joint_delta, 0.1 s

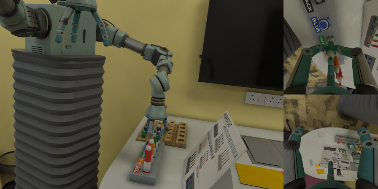R joints 113 52 -80 119 -114 135 112, 377 -243 516, 0 0 -100, 0 100 0, 142, tips 0 -82 147, 71 41 147, -71 41 147. L joints 73 23 -101 88 -131 85 79, 497 99 123, 0 0 -100, 82 57 0, 21, tips 0 19 146, 16 -9 146, -16 -8 146. Torso joints 487. Base. Camera 957 -818 534, -50 84 -21, 85 52 9

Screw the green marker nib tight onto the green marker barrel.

L531492449498546454210486t500491496i487507493m513506493 B500500500
